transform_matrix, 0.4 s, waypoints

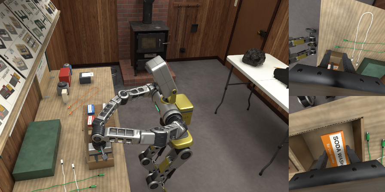R 520 90 102, 0 0 -100, 7 100 0, 55. L 529 327 272, 0 -9 -100, 100 -6 0, 36. Base. Camera 541 1101 1214, -24 -78 -57, -96 27 3
right matrix: -0.997 0.071 -0.002 0.520 0.071 0.997 -0.004 0.090 0.002 -0.004 -1.000 0.102; gripper: 0.055
left matrix: 0.062 0.998 -0.004 0.529 0.994 -0.063 -0.089 0.327 -0.089 0.001 -0.996 0.272; gripper: 0.036
base: 0.000 0.000 0.000

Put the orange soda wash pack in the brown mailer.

right matrix: -0.997 0.072 0.000 0.522 0.072 0.997 -0.004 0.090 0.000 -0.004 -1.000 0.034; gripper: 0.045
left matrix: 0.063 0.998 -0.005 0.529 0.994 -0.063 -0.089 0.327 -0.089 0.001 -0.996 0.272
